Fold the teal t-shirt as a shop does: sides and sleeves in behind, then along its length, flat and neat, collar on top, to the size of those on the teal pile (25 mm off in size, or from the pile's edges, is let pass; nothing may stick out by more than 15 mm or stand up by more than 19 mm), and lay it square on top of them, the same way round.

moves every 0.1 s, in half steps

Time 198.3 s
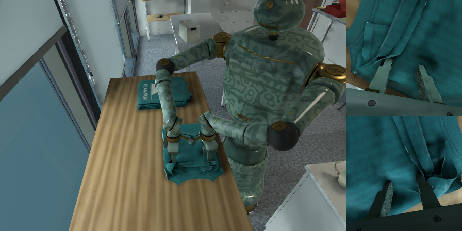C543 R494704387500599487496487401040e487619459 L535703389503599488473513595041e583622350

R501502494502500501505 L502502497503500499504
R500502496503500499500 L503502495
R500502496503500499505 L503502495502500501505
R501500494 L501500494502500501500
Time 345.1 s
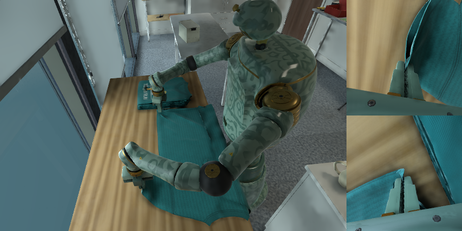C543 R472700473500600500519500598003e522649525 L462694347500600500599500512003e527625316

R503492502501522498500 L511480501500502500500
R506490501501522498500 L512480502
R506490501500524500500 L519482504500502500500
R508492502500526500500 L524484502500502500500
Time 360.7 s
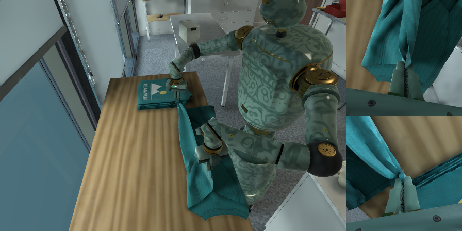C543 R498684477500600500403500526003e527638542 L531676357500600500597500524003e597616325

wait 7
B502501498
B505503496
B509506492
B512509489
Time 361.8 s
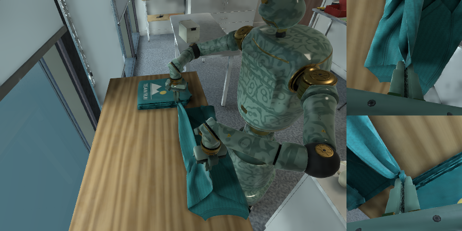C543 R498684477500600500404500527003e527638542 L530676357500600500597500523003e594616324

B516512485
B519513483
B521515481
B523516479
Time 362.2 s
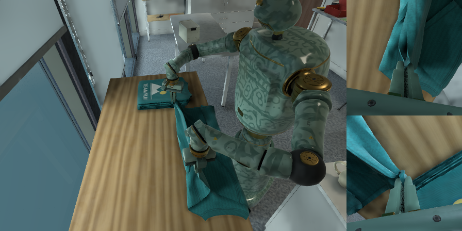C543 R492684476500600500405500532003e525638539 L518676354500600500598500518003e581616318

B525517477
B526518476
B526518476
B526518477
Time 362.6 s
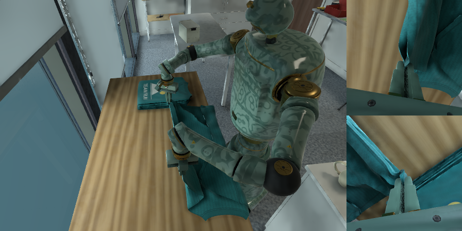C543 R485684475500600500408500538003e523638536 L502676352500600500599500511003e563616312

B525517478
B524516478
B522515480
B519514483
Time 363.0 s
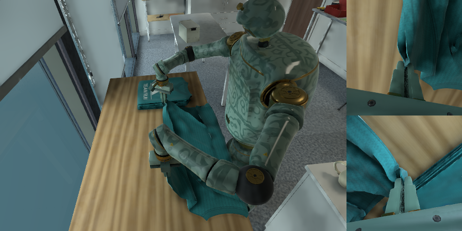C543 R479684475500600500410500544003e520638533 L488676350500600500600500505003e546616307

B516511486
B512509488
B509506491
B505504495
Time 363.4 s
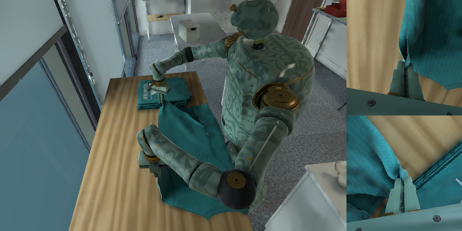C543 R475684475500600500412500547003e518638532 L480676350500600500600500501003e536616304

hold
hold
hold
hold
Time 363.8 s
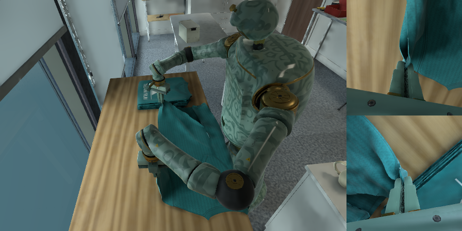C543 R475684475500600500412500547003e518638532 L479676350500600500600500501003e536616304

hold
hold
hold
R498506499500506500500 L491508500499498502500
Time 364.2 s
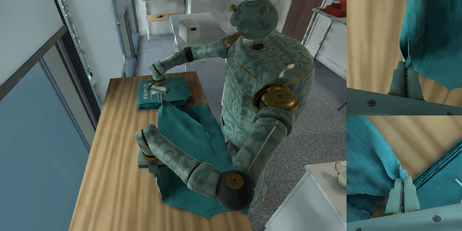C543 R475684475500600500412500548003e518638532 L479676350500600500600500501003e536616304

R497514498500512500500 L481518496501496503500
R497518498500514500500 L477522496501494503500
R497516498500516500500 L479522497500494504500
R497516498500516500500 L479520497498494503500
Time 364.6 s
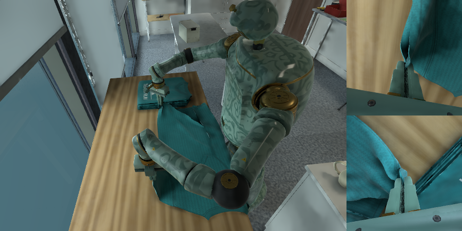C543 R474687474500600500418500557003e518639531 L474681349498600500600502505003e534619306

R497516498500514500500 L479520497500494504500
R497516498500514500500 L480522496500494504500
R497516498499514502500 L480522496500494504500
R495518497499516502500 L479520497500494504500
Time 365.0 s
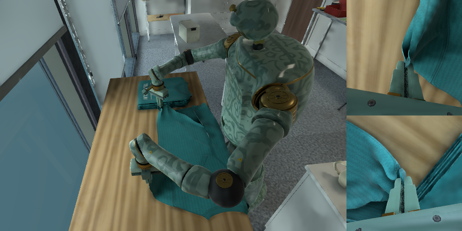C543 R473691474500600500424500565003e518641530 L470686348495600499599505510003e532621308

R495518497500516500500 L477520496500494504500
R497516498502514501500 L477520496498494503500
R497516496500514500500 L479522497498494503500
R495514497500520500500 L480520496500496504500
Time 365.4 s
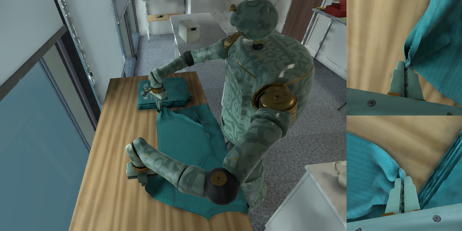C543 R472695473500600500432500574003e518643528 L465691348493600498599507514003e530624310

R492510498500526500500 L480516496
R490508497500528500500 L480514496500500504500
R490508497500528500500 L481514496
R489508499500528500500 L481514496500500504500
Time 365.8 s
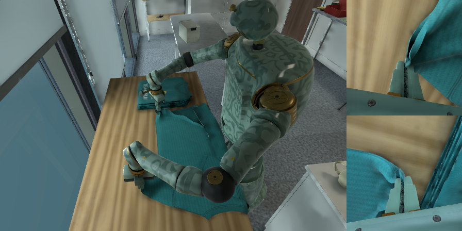C543 R470697472500600500449500586003e517643526 L460694347491600499599509514003e528626313

R489508499499528502500 L480514496500500504500
R489510499499528502500 L480514496499500506500
R490510497500528500500 L480512496
R490510497500530500500 L480514496500500504500
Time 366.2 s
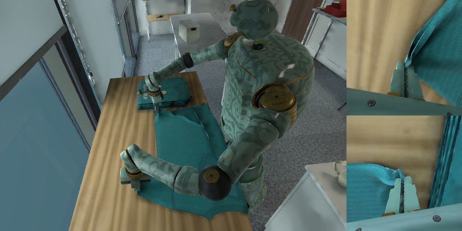C543 R467699472500600500468500595003e517644525 L456697346488599498598512514003e527628315

R490508497500528500500 L481514496500500504500
R492506498500518500500 L483510497499500506500
R489502499500508500500 L486504497
R488502498500504500500 L489502496500500504500
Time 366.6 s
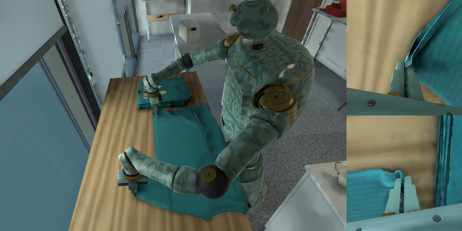C543 R465701472500600500479500598003e516644523 L452699345485599498598515514003e525630317

R489502496 L487502495499500506500
R489502496502502501500 L488504498
R489502499501504503500 L488504498498500503500
R489502499499504502500 L488504498500500504500
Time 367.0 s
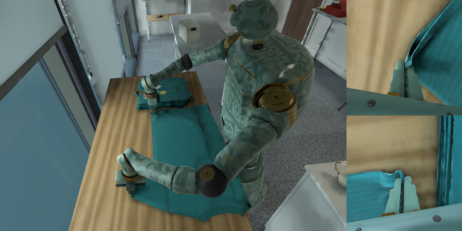C543 R462702471500600500481500598003e515644521 L449700345482598497597518514003e525630318

R488502498500504500500 L488502498500500504500
R488502498 L489502496500500504500
R488502498500504500500 L487504495499500506500
R488502498 L489504496
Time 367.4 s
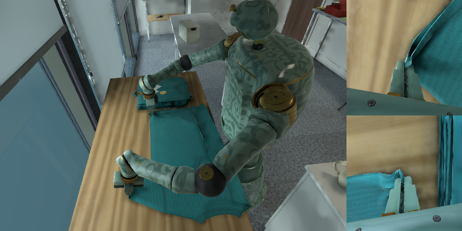C543 R460702471500600500484500599003e514644519 L447701344479598497597522514003e524631319

R489502496500504500500 L488502498500500504500
R490502497 L486502497500500504500
R489502499500504500500 L488504498500500504500
L494502499498500503500
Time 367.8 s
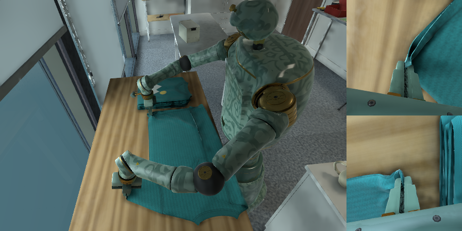C543 R457703470500600500486500599003e512644516 L444702343476597497596524514003e524632320

hold
hold
hold
hold
L500498500
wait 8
R499502502
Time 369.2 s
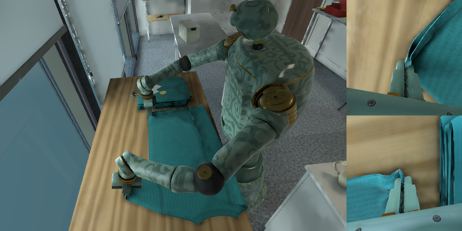C543 R457703470500600500486500599003e512644516 L444702343476597496596524514003e524632320

R498506503
R498510503
R498508503500500500506
R499504502
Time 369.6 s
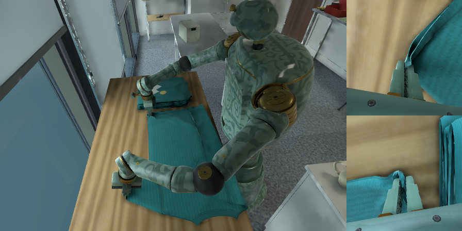C543 R456705471500600500486500599009e513645516 L444702343476597496596524514003e524632320

R499500502499500502507
hold
R502498501500500500508
hold
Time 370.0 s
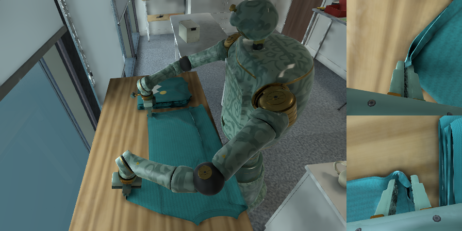C543 R456705471500600500486500599024e513645516 L444702343476597496596524514003e524632320

R501498498500500500505
R501488498
R499476497500500500504
R498470499
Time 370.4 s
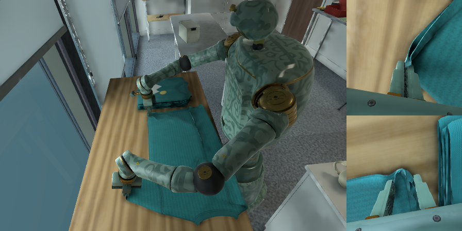C543 R456702471500600500486500599033e512644516 L444702343476597496596524514003e524632320

R501470498500502500500
R502478497500516500500
R500488496500530500500
R500494496500538500500
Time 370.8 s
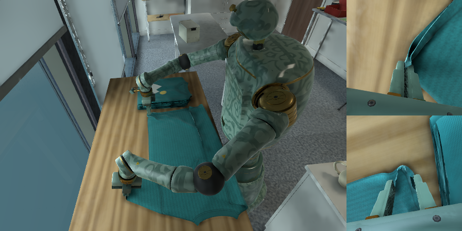C543 R456698470500600500501500600033e511642517 L444702343476597496596524514003e524632320

R500494496500538500504
R500492496500538500500
R500492496500538500500
R500494496500540500500
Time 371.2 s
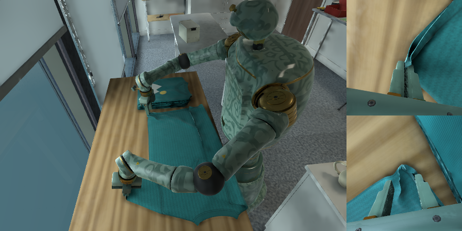C543 R456697469500600500529500596037e511641516 L444702343476597496596524514003e524632320

R500494496500540500500
R500494496500538500500
R500492496500538500503
R500492496500538500500
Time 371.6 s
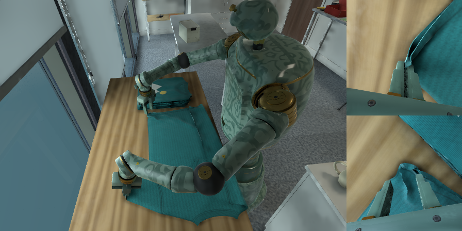C543 R456695468500600500555500583040e510640516 L444702343476597496596524514003e524632320

R500492496500538500500
R503494495500538500500
R503494495500538500500
R500494496500538500500
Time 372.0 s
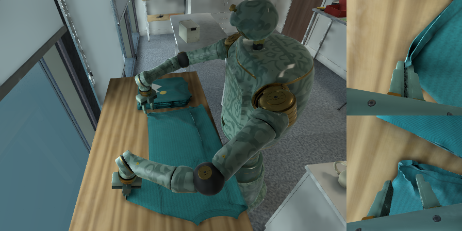C543 R456694467500600500576500565040e509638516 L444702343476597496596524514003e524632320

R500492496500538500504
R500492496500538500500
R500492496500538500500
R500494496500538500500
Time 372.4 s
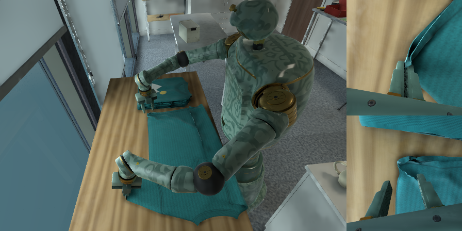C543 R456693466500600500591500541044e508637515 L444702343476597496596524514003e524632320

R500494496500538500500
R500494496500538500500
R502492497500536500503
R501494498500524500500
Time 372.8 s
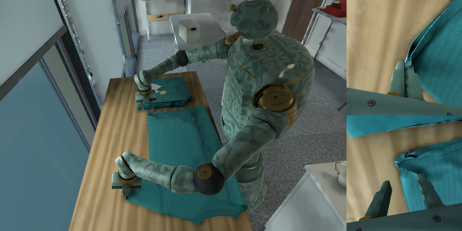C543 R456692465500600500599500515047e508635515 L444702343476597496596524514003e524632320

hold
hold
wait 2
R501504498
R502510497499500497500
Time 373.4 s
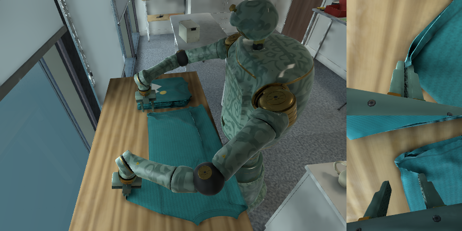C543 R456692465500600500599500514047e508635515 L444702343476597496596524514003e524632320

R503516495
R502520492501500498497
R502524492501500498500
R502524492
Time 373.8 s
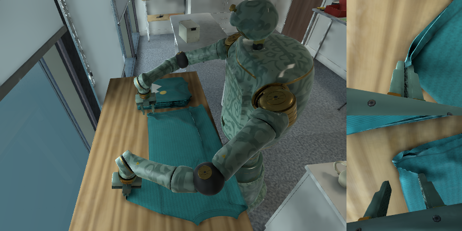C543 R456696463502600500599498514047e507637512 L444702343476597496596524514003e524632320

R502524492501500498500
R503524490501500498496
R503524490499500497500
R502522492
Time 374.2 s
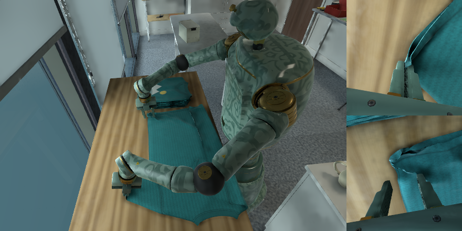C543 R456702461503600501599496514043e508640509 L444702343476597496596524514003e524632320

R501518494
R500512496501500498500
R501506498
hold
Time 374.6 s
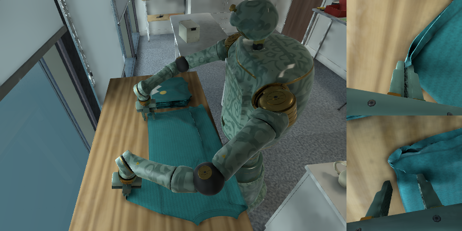C543 R456705460505600501599495514043e507641507 L444702343476597496596524514003e524632320

hold
hold
R500500500
R500502500
hold
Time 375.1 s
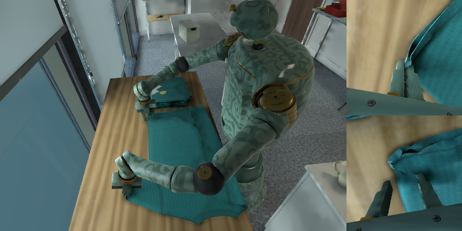C543 R456705461505600501599495514043e508641507 L444702343476597496596524514003e524632320

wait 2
R503502499
R502504501
R500504500
R500500500
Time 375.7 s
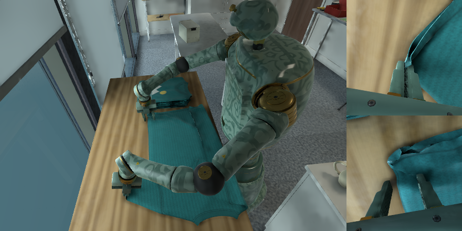C543 R456706461505600501599495514043e508642507 L444702343476597496596524514003e524632320

hold
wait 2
R500502500
R500504500
hold
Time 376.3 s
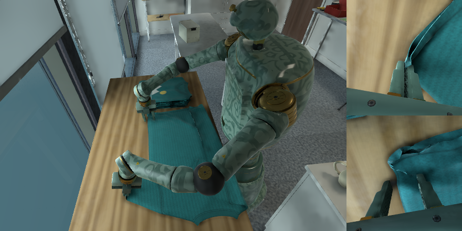C543 R456707461505600501599495514043e508642507 L444702343476597496596524514003e524632320

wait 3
R503502499
hold
R502502501
hold
hold
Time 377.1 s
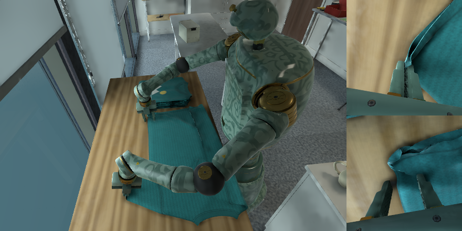C543 R456707460505600501599495514043e508642507 L444702343476597496596524514003e524632320

hold
R502502501499500502496
R504502500499500502492
R506502501500500500500
R506502501500500500495
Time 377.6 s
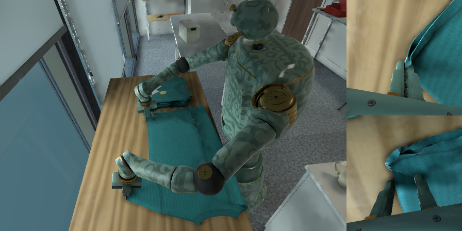C543 R457707461504600500599496514034e508642508 L444702343476597496596525514003e524632320

R506502501
R506502501500500500496
R506502501
R506502501500500500496
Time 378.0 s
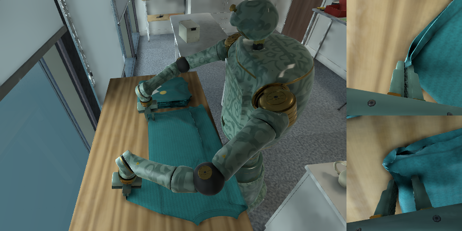C543 R458707461504600501599496514025e508642508 L444702343476597496596525514003e524632320

R506502501
R506502501500500500496
R508502502
R508502502500500500496
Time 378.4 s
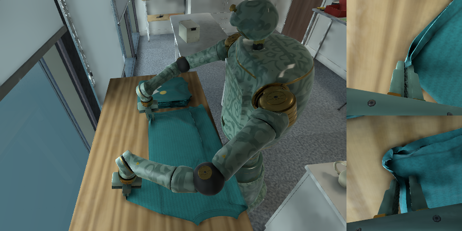C543 R459707461504600500599496514018e509643509 L444702343476597496596524514003e524632320

R506502501
R506502501500500500495
R506502501
R506502501500500500495
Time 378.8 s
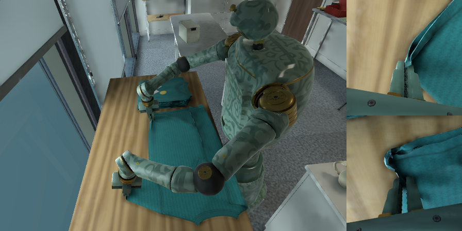C543 R460707461504600500599496514009e509643510 L444702343476597496596525514003e524632320

R508500502500500500495
R508500502
R506500501
hold
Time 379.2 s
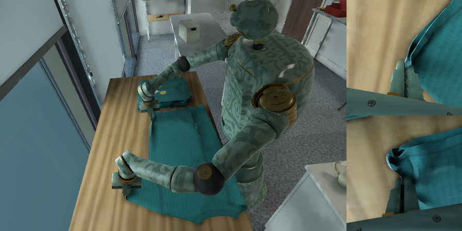C543 R461707461504600500599496514003e510643511 L444702343476597496596524514003e524632320

hold
hold
R502496501 L506492501501502498500
R503492502500502500500 L511484501500502496500
R504488500501502503500 L512478502500502496500
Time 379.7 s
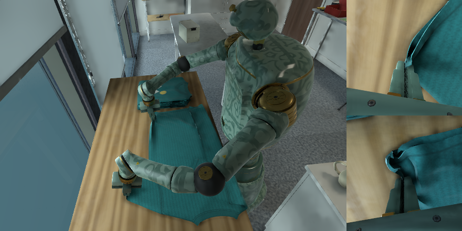C543 R461706461504600500599496513003e510642512 L445700343477597497596523513003e524631320

R504488500501502503500 L514480503500502496500
R504488500499502502500 L515480502501502494500
R503488502499504502500 L514480503501502494500
R504488500 L512480502500502496500
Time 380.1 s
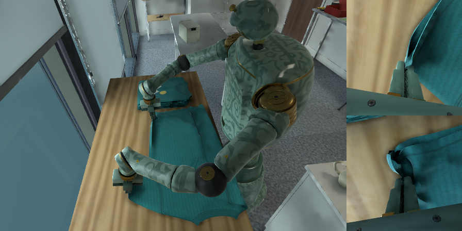C543 R462704461502600500599498511003e510642514 L448696344481598497597519512003e524629318

R504490500499502502500 L514480503500504496500
R504490500499502502500 L514480503
R503488502501502503500 L512480502500502496500
R503488502501502503500 L512480502501502494500
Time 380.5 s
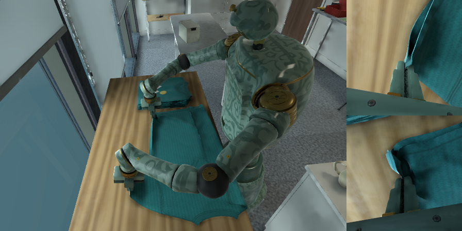C543 R463702461501600500600499510003e510641515 L450692344483599498598517510003e525627316

R504488500499502502500 L515480502501502494500
R506490501499502502500 L519482504500502496500
R506490501500504500500 L523484504500502496500
R508492502 L526484503500504496500
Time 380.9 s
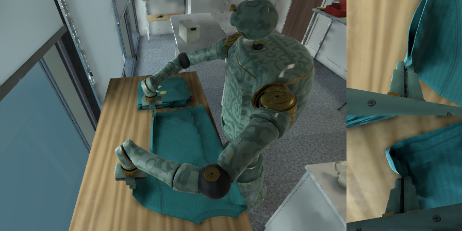C543 R464700462500600500600500508003e510640517 L454689345487599499599513508003e526625314

R508492502500502500500 L526484503500504496500
R508492502500502500500 L525484505
R507492499500502500500 L525484505502502497500
R507492499500504500500 L525484505501502494500
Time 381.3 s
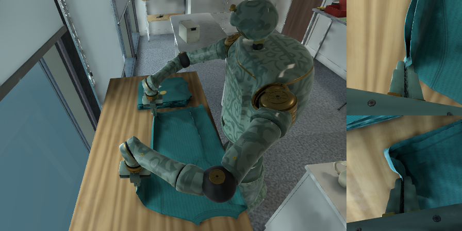C543 R465698462500600500600500506003e510639518 L459685346489599499599511506003e529623311

R509492500 L523484504501502494500
R508492502500502500500 L523484504500502496500
R508492502500502500500 L525484505500504496500
R506492501500504500500 L525484505500504496500
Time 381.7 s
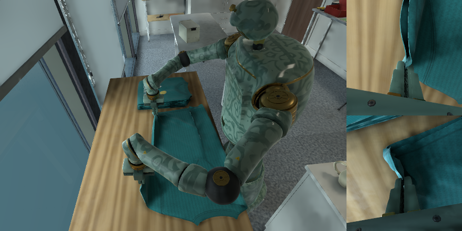C543 R467697462500600500600500504003e511638519 L463683346493600500600507504003e530621309

R506492501 L525484505500502496500
R508490502500502500500 L525484505500502496500
R508492502500502500500 L523486504500502496500
L515490502
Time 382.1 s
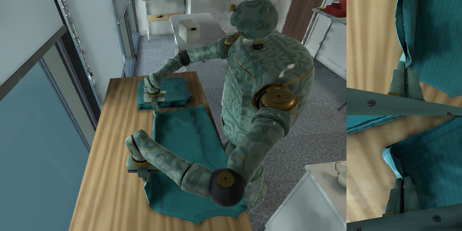C543 R468695462500600500600500502003e511637520 L469679347496600500600504502003e532620307

R503498499
hold
hold
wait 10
B498498502
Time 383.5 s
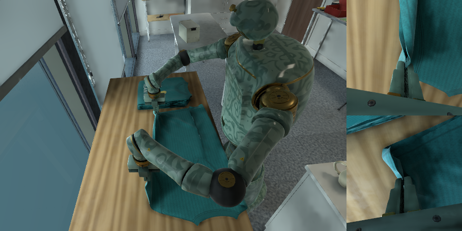C543 R468695462500600500600500502003e511637520 L470679347496600500600504502003e532619307

B493493509
B486484519
B479475529
B473468537
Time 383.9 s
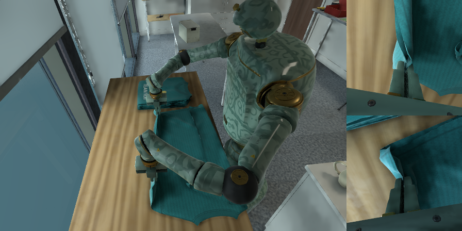C543 R472695462500600500600500507003e511637522 L479679347497600500600503507003e543619311

B469464543
B468462545
B468462544
B471465540
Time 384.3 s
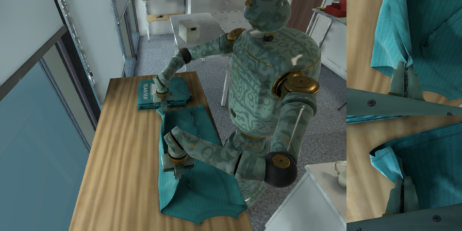C543 R481695462500600500598500520003e512637527 L502679350496600499598504520003e571619321

B476471534
B482479525
B489489515
hold
